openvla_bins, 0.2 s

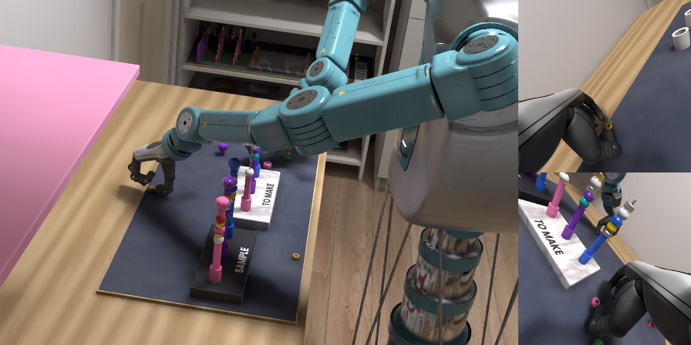R 19 -32 1919, -14 87 48, -97 -3 -23, 17, tips 17 25 106, 17 69 107, 7 44 74. L -224 37 1786, -13 85 50, 88 34 -34, 12, tips 18 -28 107, 17 -66 108, 6 -44 74. Base. Camera 939, 10 -87 -49

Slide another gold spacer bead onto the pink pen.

128 128 128 128 128 128 44 128 128 128 128 128 128 128 128 128 129 131 130 128 128 128 31 128 128 128 128 128 128 128 128 128 128 128 128
